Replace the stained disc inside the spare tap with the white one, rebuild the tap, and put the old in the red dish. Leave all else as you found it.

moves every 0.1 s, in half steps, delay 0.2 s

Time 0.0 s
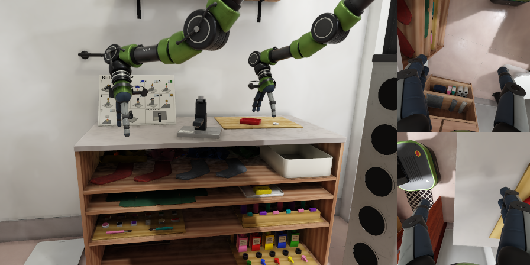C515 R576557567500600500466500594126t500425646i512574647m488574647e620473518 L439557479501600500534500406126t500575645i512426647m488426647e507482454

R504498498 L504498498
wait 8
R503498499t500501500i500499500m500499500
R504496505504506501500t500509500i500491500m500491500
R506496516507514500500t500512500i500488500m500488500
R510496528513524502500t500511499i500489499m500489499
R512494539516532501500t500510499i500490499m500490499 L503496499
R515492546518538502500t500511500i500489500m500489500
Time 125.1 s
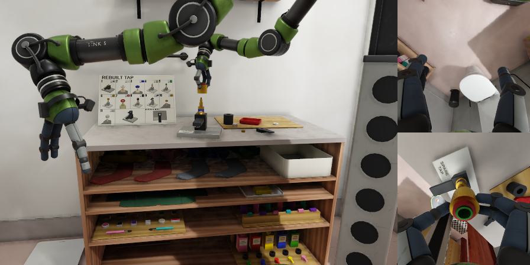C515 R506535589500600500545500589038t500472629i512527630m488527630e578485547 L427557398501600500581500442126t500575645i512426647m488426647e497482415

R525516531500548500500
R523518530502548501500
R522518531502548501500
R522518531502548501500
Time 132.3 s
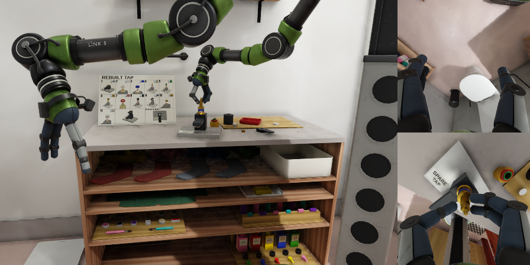C515 R503553586501600502565498576020t500481629i512518631m488518631e580487543 L428557398500600500581500442126t500575645i512426647m488426647e497482415

Rt500505500i500494500m500495500
Rt500501500i500494500m500495500
Ri500499500m500499500
Rt500503498i500499498m500498498
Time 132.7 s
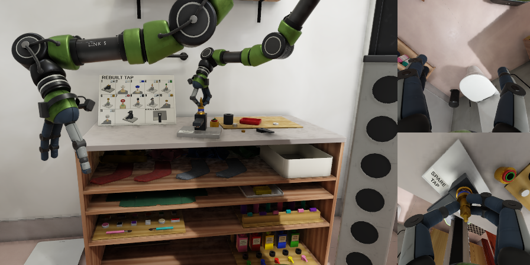C515 R503555586501600502565498576009t500486630i512511631m488513631e580487543 L428557398500600500581500442126t500575645i512426647m488426647e497482415

Rt500505497i500498497m500497497
R503498499t500506497i500497498
R503492499m500496498
R503484499t500504498
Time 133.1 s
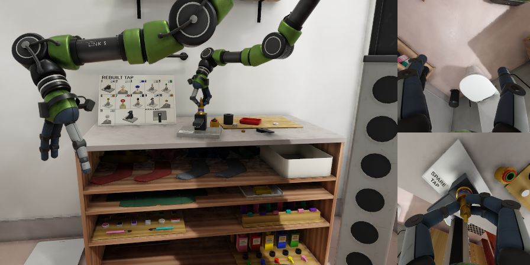C515 R503555586501600502565498576008t500487629i512511631m488513631e580487543 L428557398500600500581500442126t500575645i512426647m488426647e497482415

R503478499t500503499
R503474499t500502499i500497499m500496498
R503480499
hold
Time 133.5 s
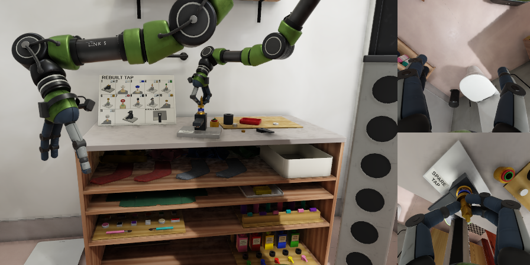C515 R503552586501600502565498576007t500487629i512511631m488513631e581488543 L428557398500600500581500442126t500575645i512426647m488426647e497482415

hold
hold
R506488502t500504498i500497498m500495498
R515482503
R541490508
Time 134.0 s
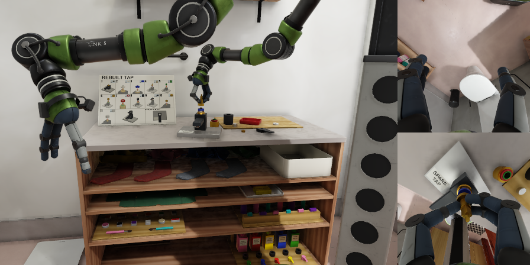C515 R503551586501600502565498576008t500487629i512511631m488513631e581488543 L428557398500600500581500442126t500575645i512426647m488426647e497482415

R568508513501500498500m500495497
R593532518502500497500
R606550522
R613560522503500495500
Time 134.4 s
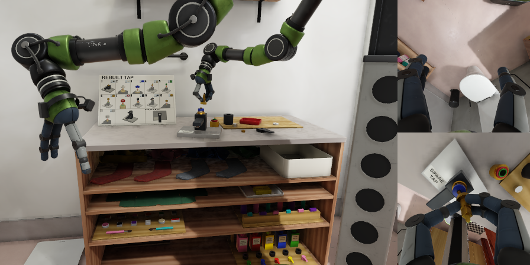C515 R510551587502600502565497576007t500487629i512510631m488513631e586491541 L427557398501600500581500442126t500575645i512426647m488426647e497482415

R613564522
R607566520503500495500
R598568519
R583568516
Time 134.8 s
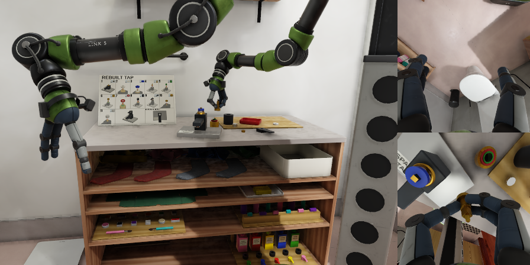C515 R530562591504600504565495576007t500487629i512510631m488513631e596495538 L428557398500600500581500442126t500575645i512426647m488426647e497482415

R566570512501500498500
R544572510
R526574505
R512566500
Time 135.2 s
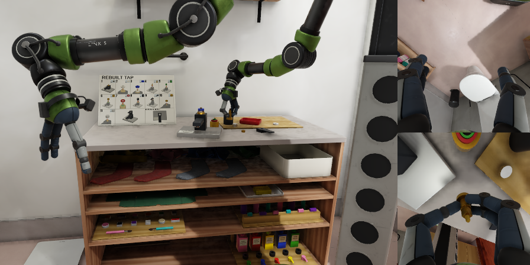C515 R541572594505600504565494576007t500487629i512510631m488513631e600496537 L428557398500600500581500442126t500575645i512426647m488426647e497482415

R506554499
R503538499
R503526499t500503499i500498499m500496498
R503514499t500501499i500499499m500499499
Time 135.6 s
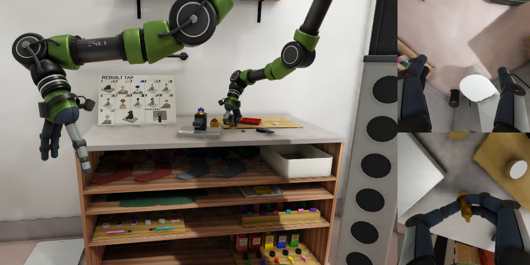C515 R543583594505600504565493576007t500487629i512510631m488513631e599495539 L428557398500600500581500442126t500575645i512426647m488426647e497482415

R502506501t500499500i500501500m500501500
R502502501t500498500i500502500m500502500
Rt500497500i500504500m500504500
Rt500496500i500505500m500505500
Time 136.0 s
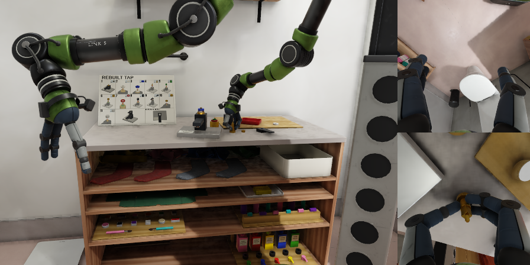C515 R543586594505600505565493576009t500486629i512511631m488514631e598495540 L428557398500600500581500442126t500575645i512426647m488426647e497482415

Rt500495500i500507500
Ri500505500
hold
R503492499
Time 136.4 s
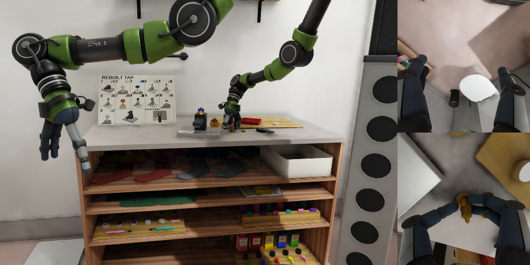C515 R543586594505600505565493576020t500481629i512518631m488519631e598495540 L428557398500600500581500442126t500575645i512426647m488426647e497482415

R503482499
R503460499
R503434499
R497408498
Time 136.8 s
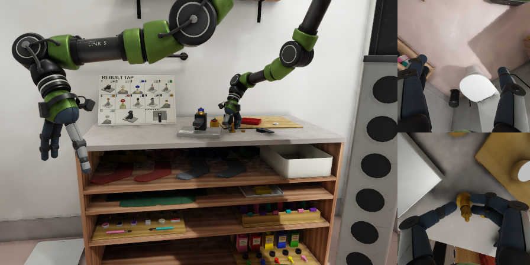C515 R543585594505600505565493576022t500480629i512519631m488519631e599495539 L428557398500600500581500442126t500575645i512426647m488426647e497482415

R486392496500504500500
R465390491499510502500t500494500i500505499m500506499
R437402487498516503500
R409418481497522505500i500504500
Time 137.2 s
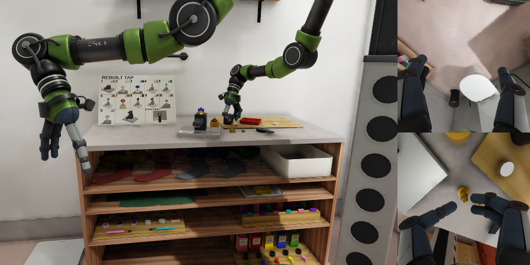C515 R542570594505600505566493575022t500480629i512519631m488519631e601497535 L428557398500600500581500442126t500575645i512426647m488426647e497482415

R392434479496526507500m500502500
R384448476494530508500
R381454477494532508500i500501500
R387466476494530508500
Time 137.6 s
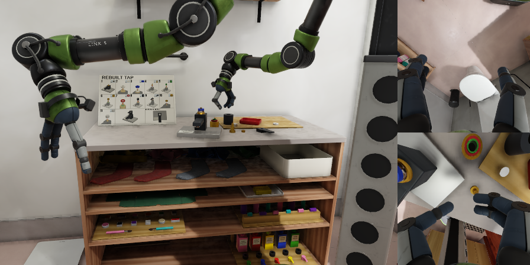C515 R524556590503600502577496564033t500474629i512524630m488524630e595495537 L428557398500600500581500442126t500575645i512426647m488426647e497482415

R397482478494526508500
R423500483496520507500
R454516489
R482520495
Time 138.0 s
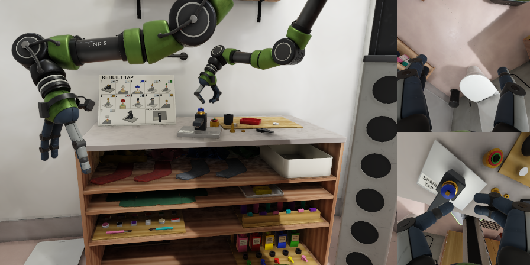C515 R508552587499600499585501552033t500474629i512524630m488524630e587492539 L428557398500600500581500442126t500575645i512426647m488426647e497482415

R497514498501502503500
hold
hold
hold
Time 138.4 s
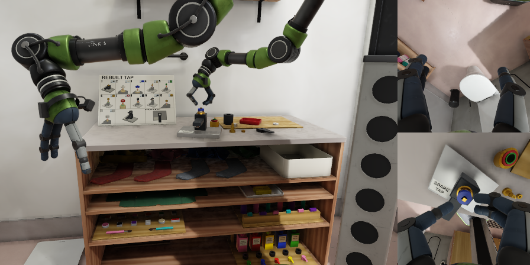C515 R503554586498600499587502549033t500474629i512525630m488524630e586491539 L428557398500600500581500442126t500575645i512426647m488426647e497482415

hold
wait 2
R502508501501500498500
R502516501
R502524501502500497500
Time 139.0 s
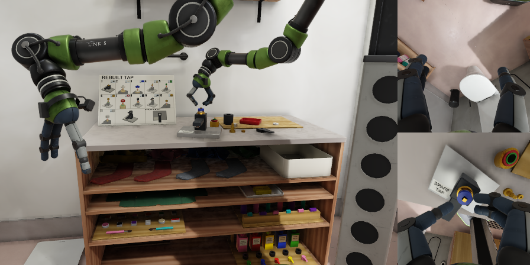C515 R503555586498600499587503549033t500474629i512525630m488524630e586491539 L428557398500600500581500442126t500575645i512426647m488426647e497482415

R503526499503500495500
R503524499
R503520499t500504500i500496500m500496500
R503512499t500505500i500495500m500495500
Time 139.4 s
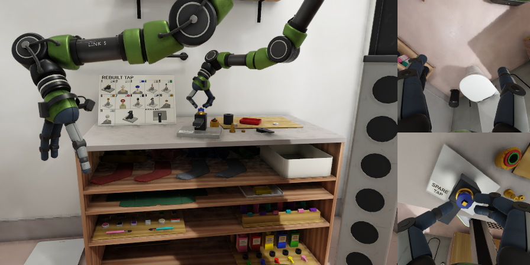C515 R503559586500600500587500549033t500474629i512525630m488524630e585491540 L428557398500600500581500442126t500575645i512426647m488426647e497482415

R503506499i500495500m500495500
Rt500504500i500496500m500496500
Rt500501499i500499499m500499499
Rt500503498i500499499m500498499
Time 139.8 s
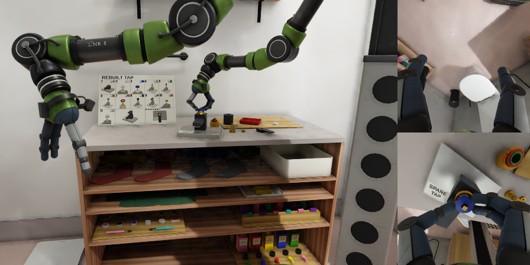C515 R503561586501600501587499549024t500479629i512520631m488520631e584490540 L428557398500600500581500442126t500575645i512426647m488426647e497482415

hold
R502494501t500504498i500497499m500497499
R503488499t500504499
R503480499
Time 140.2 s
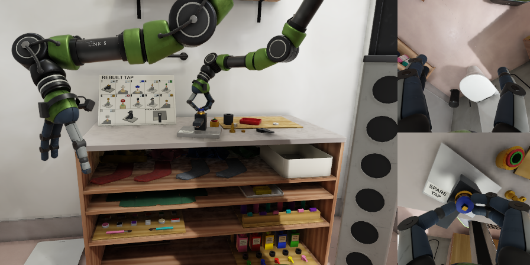C515 R503561586501600501587499549023t500480628i512519630m488520630e584490540 L428557398500600500581500442126t500575645i512426647m488426647e497482415

R503474499m500496499
R503472499t500503499
R503472499
hold
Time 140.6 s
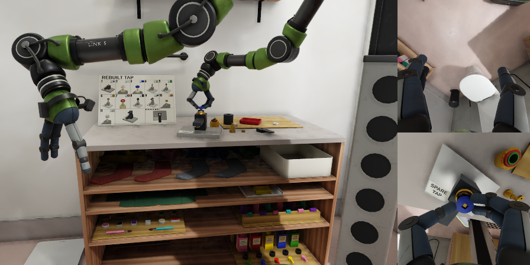C515 R503557586501600501587499549023t500480629i512519630m488520630e585491539 L428557398500600500581500442126t500575645i512426647m488426647e497482415

hold
R502496501
hold
hold
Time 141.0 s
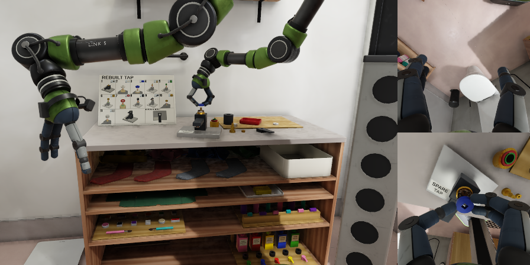C515 R503555586501600501587499549023t500480629i512519630m488520630e585491539 L428557398500600500581500442126t500575645i512426647m488426647e497482415

hold
R508488498
R518480498
R549486491
R584500486499500502500
R613520481
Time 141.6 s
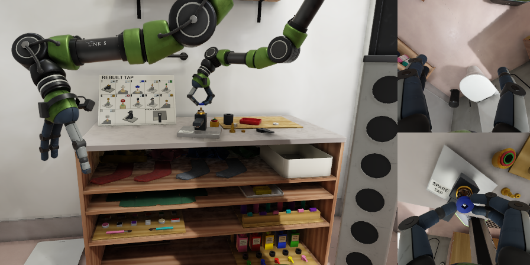C515 R504553586500600501587499549023t500480629i512519630m488520630e587492538 L427557398500600500581500442126t500575645i512426647m488426647e497482415

R628534477498500503500
R632546477
R631554476496500502500t500504498m500496498
R617560479
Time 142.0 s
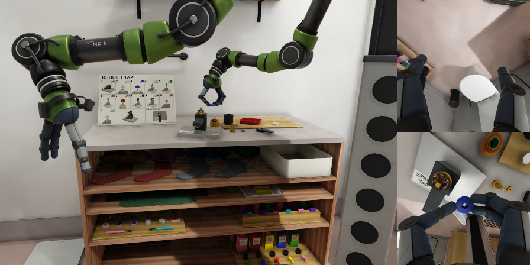C515 R525558582499600500587501549023t500480629i512519630m488520630e602499529 L428557398500600500581500442126t500575645i512426647m488426647e497482415

R599564481i500497499
R575570487500500500500
R554578490
R532584495m500495498
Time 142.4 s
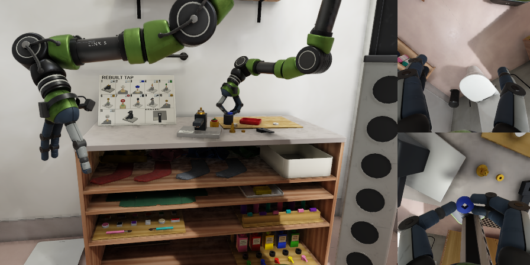C515 R541567579498600499587502549022t500480629i512519630m488520630e612501521 L428557398500600500581500442126t500575645i512426647m488426647e497482415

R517588497t500505498
R507578500
R503566499
R503548499
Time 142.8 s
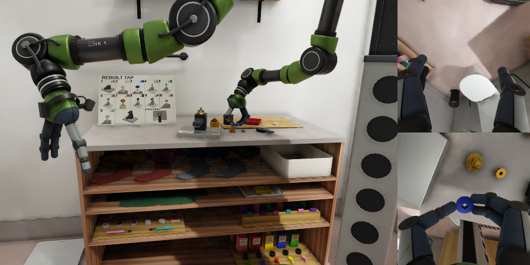C515 R546582578498600499587502549022t500480629i512519630m488520630e612501521 L428557398500600500581500442126t500575645i512426647m488426647e497482415

R503532499t500503499m500496499
R503518499t500501500i500499500m500499500
Rt500499500i500501500m500501500
Rt500498500i500502500m500502500
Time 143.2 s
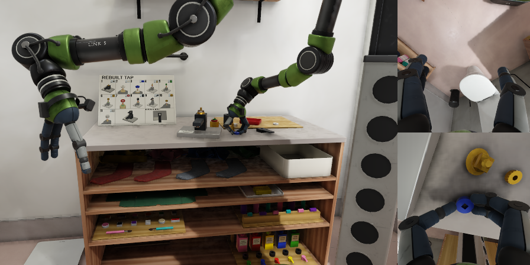C515 R546589578498600499587502549022t500480629i512519630m488520630e610501523 L428557398500600500581500442126t500575645i512426647m488426647e497482415

Rt500496500i500503500m500503500
Rt500496500i500504500m500504500
Rt500496500i500504500m500504500
Rt500496500m500504500
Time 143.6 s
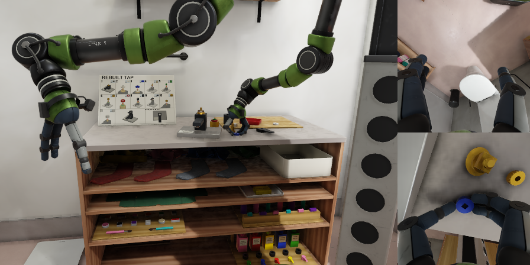C515 R546589578498600499587502549028t500477628i512522630m488522630e610501523 L428557398500600500581500442126t500575645i512426647m488426647e497482415

Ri500503500
R503494499t500498501
R503482499m500502501
R502456501m500500501
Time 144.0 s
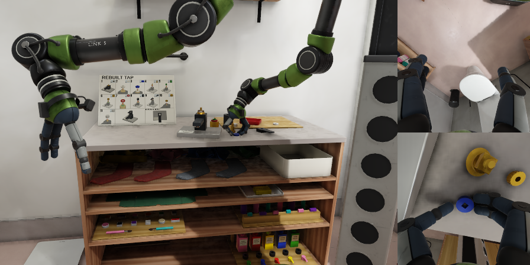C515 R546589578498600499587502549034t500474628i512525630m488525630e610501523 L428557398500600500581500442126t500575645i512426647m488426647e497482415

R500424500t500501500
R492398502499502502500m500499500
R478382505500504500500i500500501
R456382509500506500500m500499500
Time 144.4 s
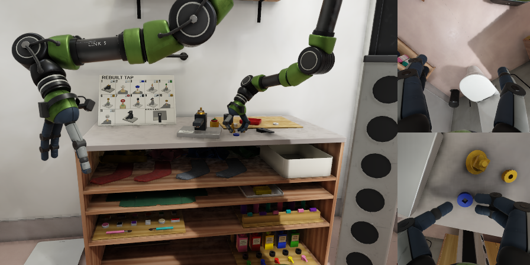C515 R546581578498600499587502549035t500473629i512526630m488526631e612501520 L428557398500600500581500442126t500575645i512426647m488426647e497482415

R429390513500510500500t500503499i500498500m500497499
R404408518500512500500t500501500i500499500m500499500
R388428522499516502500t500500501i500499500
R376444524499516502500
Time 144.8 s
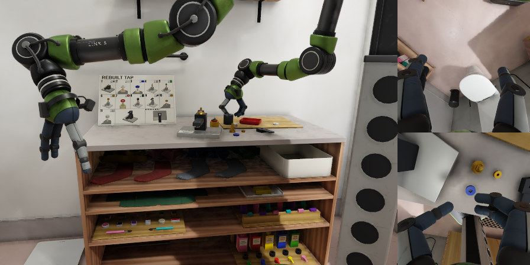C515 R535561580498600499590502545032t500475628i512525630m488524630e609501523 L428557398500600500581500442126t500575645i512426647m488426647e497482415

R372456523499518502500
R378470522500516500500
R391490519500516500500
R419510514
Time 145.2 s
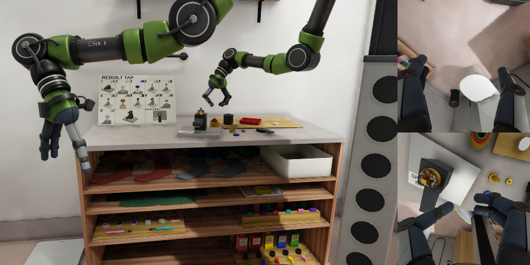C515 R517553584498600499593502537033t500474630i512525631m488524631e596497532 L427557398500600500581500442126t500575645i512426647m488426647e497482415

R456526509
R483526503501504503500
R499518502501502503500
hold
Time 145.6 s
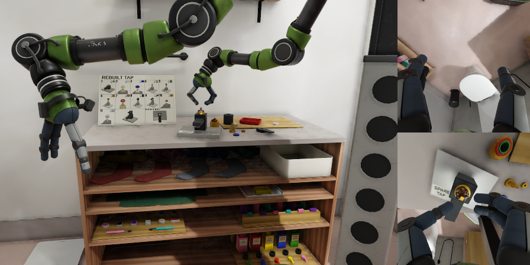C515 R503555586498600499595502531033t500474630i512525631m488524631e588493537 L427557398501600500581500442126t500575645i512426647m488426647e497482415

hold
hold
hold
hold
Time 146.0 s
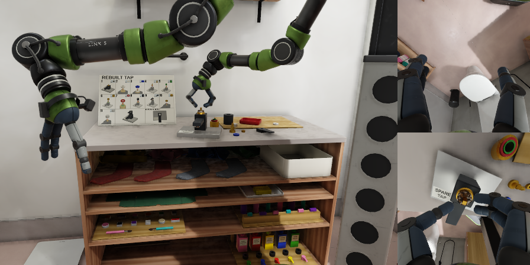C515 R503557586497600499595503531033t500474630i512525631m488524631e588493537 L428557398500600500581500442126t500575645i512426647m488426647e497482415

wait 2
R503504499501500498500
R503512499
R501522498501500496500
R501526498502500494500
R501524498
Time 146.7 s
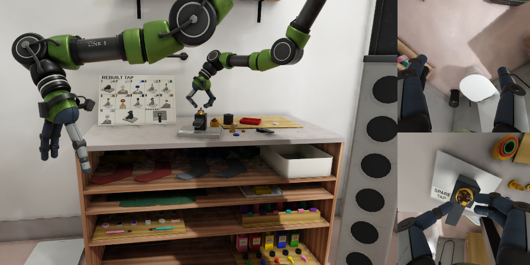C515 R503558586498600500595502531033t500474630i512525631m488524631e588493537 L428557398500600500581500442126t500575645i512426647m488426647e497482415

R500516500t500504500i500496500m500496500
R502510501t500505500i500495500m500495500
Rt500505500i500495500m500495500
R504502501t500501500i500499500m500499500
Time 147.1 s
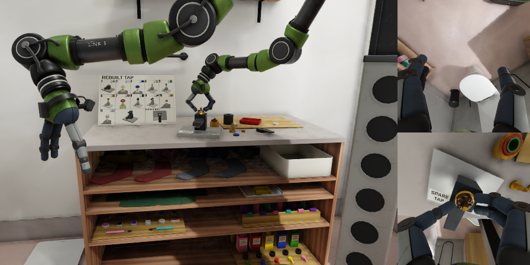C515 R503562586501600500595499531027t500477630i512522631m488522631e586492537 L427557398500600500581500442126t500575645i512426647m488426647e497482415

Rt500501498i500500499m500499499
Rt500504498i500498499m500498499
R503500499500498500500t500505497i500497498m500497498
R503500499500488500500i500497499m500497499
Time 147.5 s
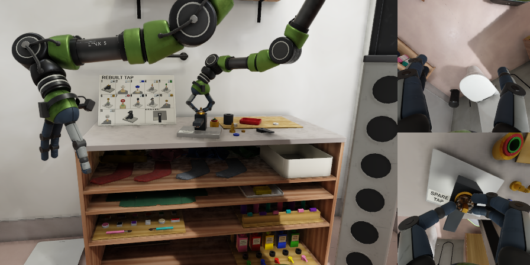C515 R503562586501600500595499531024t500479629i512520630m488520630e586492537 L428557398500600500581500442126t500575645i512426647m488426647e497482415

R503498499500478500500t500504498i500496499m500496499
R503492499500480500500t500502500i500498500m500497500
R502486501
R502474501m500497499
